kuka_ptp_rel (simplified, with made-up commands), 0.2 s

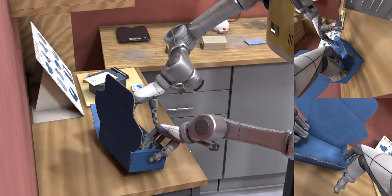R joints 48 25 -70 103 8 -87 86, 639 -4 75, 15 -1 -99, 99 -6 15, 99, tips 9 -5 134, 25 108 136, 7 111 135, -11 108 132. L joints 30 54 -56 109 28 -24 -21, 661 192 66, 69 1 -72, -14 98 -12, 5, tips 17 -41 133, 25 -62 135, 6 -62 136, -11 -63 132. Torso joints 863. Base. Camera 985 1333 911, -23 -85 -47, -96 27 -1

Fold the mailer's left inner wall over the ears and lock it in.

R: PTP_REL {A1 0.27, A2 0.14, A3 -0.60, A4 -0.35, A5 0.15, A6 0.48, A7 0.56}
R: GRIP(87.8)
R: SET_thumb({thumb_x -0.1, thumb_y 4.7, thumb_z 0.7})
R: SET_index({index_x 0.0, index_y -2.1, index_z 0.2})
R: SET_middle({middle_x -0.2, middle_y -1.2, middle_z -0.2})
R: SET_ring({ring_x 0.0, ring_y -1.4, ring_z 0.0})
L: PTP_REL {A1 0.02, A2 -0.02, A3 -0.02, A4 -0.06, A5 0.03, A6 0.02, A7 -0.02}
L: GRIP(0.0)
